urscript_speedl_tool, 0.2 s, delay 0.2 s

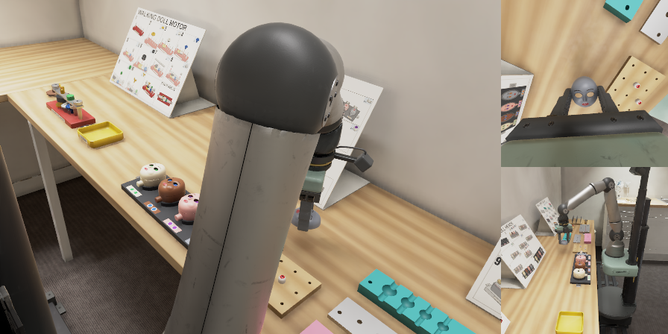R 134 486 633, 0 100 0, -27 0 -96, 49. Base. Camera 558, 3 52 86, 100 -5 0

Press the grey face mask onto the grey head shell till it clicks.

speedl(in_tool([-0.255, -0.019, -0.019, -0.01, -0.03, -1.68]), a=5)
rq_move(164)
set_base([0.000, 0.000, 0.00])
